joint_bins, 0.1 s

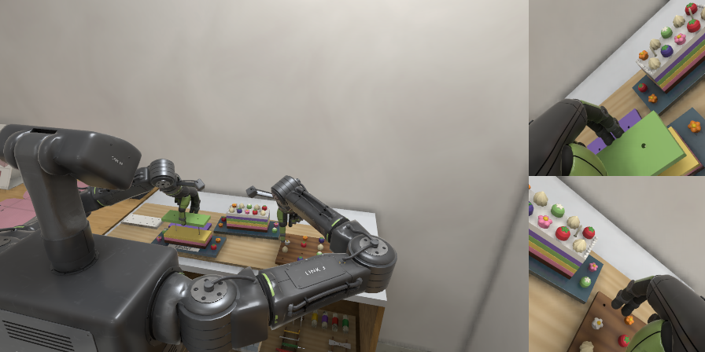R joints 89 56 -84 104 62 -71 52, 551 -252 953, 0 0 -100, 100 0 0, 69, tips 15 4 125, 24 89 125, 6 89 126, -10 40 66, -21 39 60. L joints 78 25 -65 106 48 -101 65, 513 63 978, 0 4 -100, -100 2 1, 52, tips 15 -12 125, 24 -80 125, 7 -79 125, -10 -43 56, -22 -42 51. Torso joints 363. Base. Camera -303 -392 1536, 88 22 -42, 24 -97 1

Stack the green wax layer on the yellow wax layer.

128 128 128 128 128 128 128 183 128 128 128 128 128 128 128 128 128 128 128 128 128 128 128 126 128 127 128 126 129 128 101 128 128 128 128 128 128 128 128 128 128 128 128 128 128 128 128 128 128 128
